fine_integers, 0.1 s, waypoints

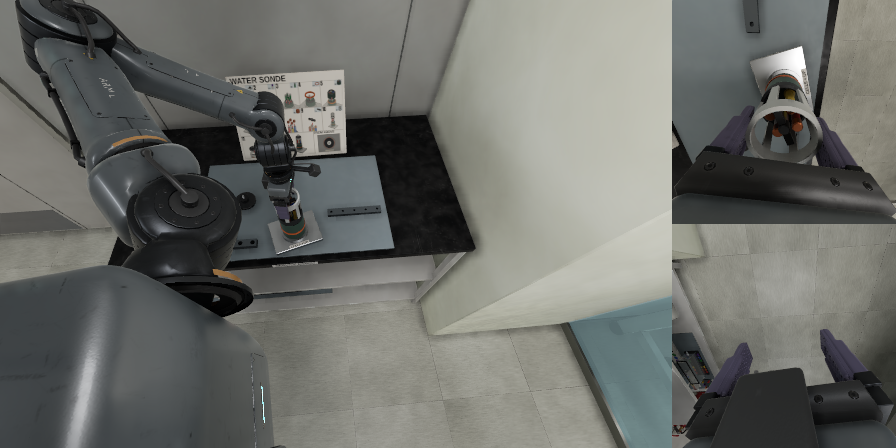R 454 -301 837, 0 0 -100, 0 -100 0, 94. L 127 531 970, -1 1 -100, -29 -96 0, 76. Base. Head 78 60. Camera 173 65 1622, 10 49 -87, 98 -21 0
45372,-30051,83665,-31412,-1,12,9400,12729,53139,96977,-31038,4605,147,7617,0,0,0,13638,10471

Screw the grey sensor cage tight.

45446,-30041,83801,-31411,-1,-1,9400,12933,53085,96989,-27844,14410,-16,6678,-22,0,1,13599,10465
